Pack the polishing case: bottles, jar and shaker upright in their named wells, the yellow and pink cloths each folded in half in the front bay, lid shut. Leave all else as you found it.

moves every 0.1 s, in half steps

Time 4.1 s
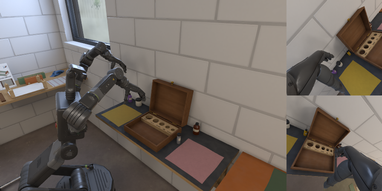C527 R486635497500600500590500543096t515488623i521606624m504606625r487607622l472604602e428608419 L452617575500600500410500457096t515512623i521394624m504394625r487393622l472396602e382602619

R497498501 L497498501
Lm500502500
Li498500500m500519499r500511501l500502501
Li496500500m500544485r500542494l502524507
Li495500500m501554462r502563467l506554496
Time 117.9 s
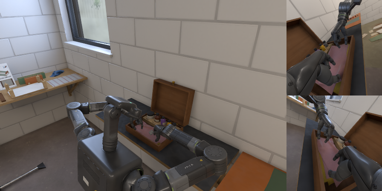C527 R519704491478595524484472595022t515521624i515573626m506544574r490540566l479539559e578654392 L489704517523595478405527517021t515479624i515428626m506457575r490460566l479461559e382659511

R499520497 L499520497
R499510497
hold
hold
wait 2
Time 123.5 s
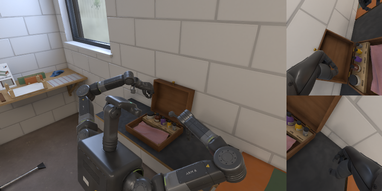C527 R571677455500600500569500572013t515527625i515566626m506543574r490540566l478539559e577628363 L512648535515592536401516502000t515460624i517449625m506457574r490460566l479461559e406630515

R547494447498506499500e505514444 L537442503524530498500
R526494469500504500500 L542444507522530497500m500500497r500500497l501500497
R509496486 L542446509523532496500m500500497r500499498l500499498
L543452511522532497500r500499498
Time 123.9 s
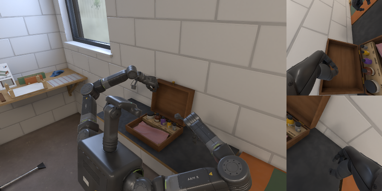C527 R576677450500600500571500570013t515527625i515566626m506543574r490540566l478539559e578631355 L521637537525585546404515525000t515460624i517449625m506457570r490459562l479460555e413628515

L546454515525532496500t501497499m500500498
L550458516525532496500i501504499
L551462519525532496500
L552466521522530497500
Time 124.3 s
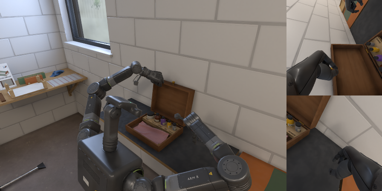C527 R576677450500600500571500570013t515527625i515566626m506543574r490540566l478539559e578631355 L531629541538577552413511548000t515461624i517449625m506457568r490459561l478460555e424627515

L555468524522530497500
L559472526525532496500e575498493
L558474528525532496500e579494487
L550478527520526497500e576500485
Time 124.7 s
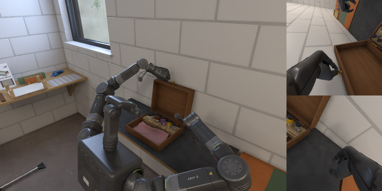C527 R576677450500600500571500570013t515527625i515566626m506543574r490540566l478539559e578631355 L544623547550568553425504566000t515461624i517449625m506457568r490459561l478460555e438626514

L536484518515518499500e561500484
L520490509509510499500
hold
hold
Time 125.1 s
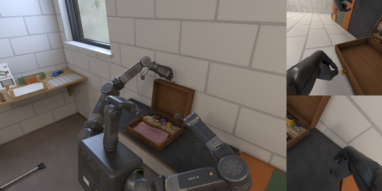C527 R576677450500600500571500570013t515527625i515566626m506543574r490540566l478539559e578631355 L548622549554565553430500571000t515461624i517449625m506457568r490459561l478460555e447626512

hold
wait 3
R498498499
R497498501 L496498499i500503499
Lt500497499
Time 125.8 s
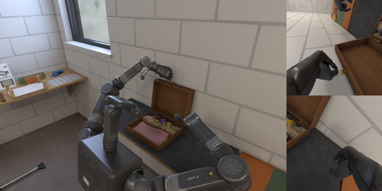C527 R576677450500600500571500570013t515527625i515566626m506543574r490540566l478539559e578631355 L547622549554565554429500571000t515461624i517449625m506457568r490459561l478460555e446626512

hold
Li501503499
hold
L498498499
L504508506
L512522513
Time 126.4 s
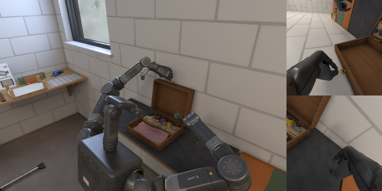C527 R576677450500600500571500570013t515527625i515566626m506543574r490540566l478539559e578631355 L548623550554565554429500571000t515461624i518449625m506457568r490459561l478460555e447626512

L520536520
L522542521
L515536516
L506526507
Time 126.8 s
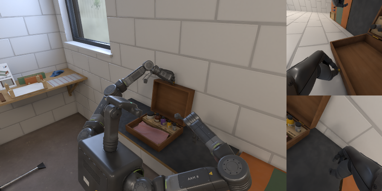C527 R576677450500600500571500570013t515527625i515566626m506543574r490540566l478539559e578631355 L552631554554565554429500571000t515461624i518449625m506457568r490459561l478460555e451631513

L498518499
L494516493
L481506482500502500500
L466502466499502504500
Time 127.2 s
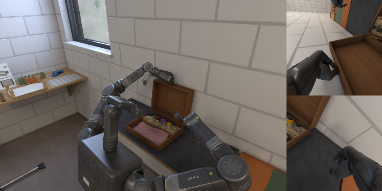C527 R576677450500600500571500570013t515527625i515566626m506543574r490540566l478539559e578631355 L550632552555564554430501571000t515461624i517449625m506457568r490459561l478460555e447632514

L448502449496502505500e435492515
L435504438495502507500
L431510432495504507500
L431516432495504509500
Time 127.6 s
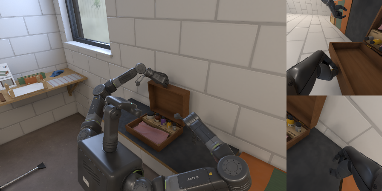C527 R575677450500600500571500570013t515527625i515566626m506543574r490540566l478539559e578631355 L538631540555566552431501572000t515461624i517450625m506457568r490459561l478460555e432631517

L432524435495504509500t501495498i501505498
L432530435495504509500t501490497i502509497m500499499r500499498l501500499e427510503
L435536438495506507500t501489496i502511496m500500497r500500497l500499498e427514501
L435540440495508507500m500500497r499500497e432522501
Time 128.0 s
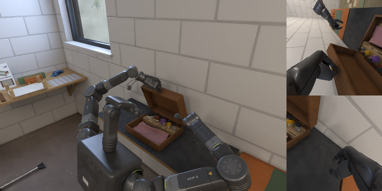C527 R576677450500600500571500571013t515527625i515566626m506543574r490540566l478539559e578630355 L526634528554568549433501574000t516461624i518450625m506456567r490458560l479459554e417633518

L437542441496510505500m500500497r499499497l500499498e436528500
L437542441498512506500t501489497i501511496m500499498l500499498e437526496
L438544441498512506500m500499498
R499498497 L440548442496512505500t502489497r500499499
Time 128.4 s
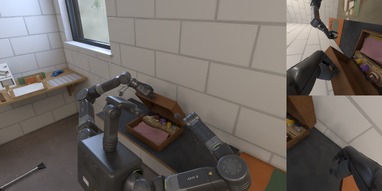C527 R576677450500600500571500570013t515527625i515566626m506543574r490540566l478539559e578631355 L514642516556570544438500579000t514460624i517451625m506455564r490458557l478458552e404638517

L444554443497512503500t502487496i502512495
L447560447497512501500i502512495
L450564450499512502500
L453568455499510504500t502485495
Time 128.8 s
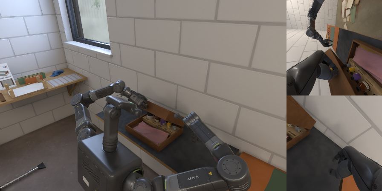C527 R575677450500600500571500570013t515527625i515566626m506543574r490540566l478539559e578631355 L502655505559571538445500584000t515461625i517451625m506455563r490457556l478458551e393647515

L458574459499510504500
L463576461497512503500
L468578465497512501500
L471582470499512502500
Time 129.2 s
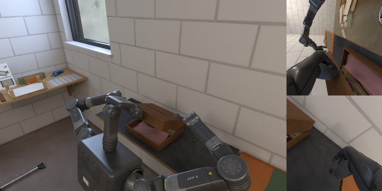C527 R575677450500600500571500570013t515527625i515566626m506543574r490540566l478539559e578631355 L495671498560573533451500587000t515460624i517451625m506455563r490457556l478458551e384654512

L475586474499512502500
L480586480499512504500
L487572484499508504500t501488496i502512495
L491556490499506502500t501486496i502513495
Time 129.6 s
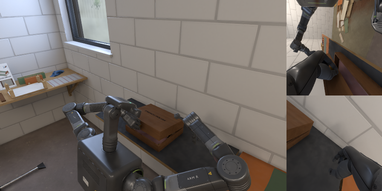C527 R575677450500600500571500570013t515527625i515566626m506543574r490540566l478539559e578631355 L491688494561574529458500591000t515460624i517451625m506455563r490457556l478458551e378660509

L496542494500506500500
L497532497
L499526497499504502500
L499526497t502486495
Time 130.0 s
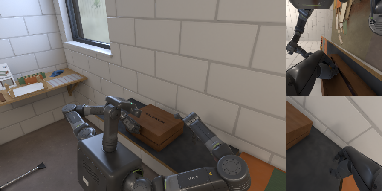C527 R575677450500600500571500570013t515527625i515566626m506543574r490540566l478539559e578631355 L490695493562574526461500592000t514460625i517450625m506455563r490457556l478458551e377661508

L500524500
L497520501
L487510506
L472500513500502500500t501497499i500501500m500500502r500501501l501501501
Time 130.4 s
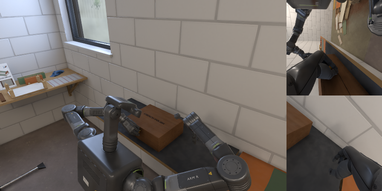C527 R576677450500600500571500570013t515527625i515566626m506543574r490540566l478539559e578631355 L489699494562574526461500592000t514460625i517450625m506455563r490457556l478458551e376662507

L454492521m500501505r500502504l501502503
L440484529m500501506r500501502l501501502
L434474540t501503500i499495501m500501505r500500502e450514456
L436458551t501516501i499482502m500500505r500500502l500500502e461516462
